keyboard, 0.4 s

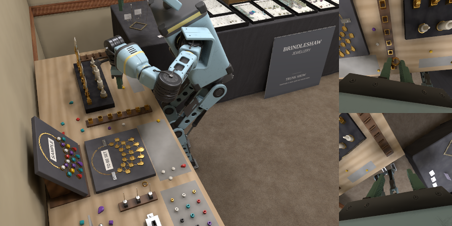R -275 736 1712, -1 100 0, -3 0 100, 61. L -219 853 1106, 1 100 0, -2 0 100, 22. Base. Camera 1033, 1 68 73, 100 -2 0

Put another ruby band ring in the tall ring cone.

L> a58 r9 w79 q7 x22
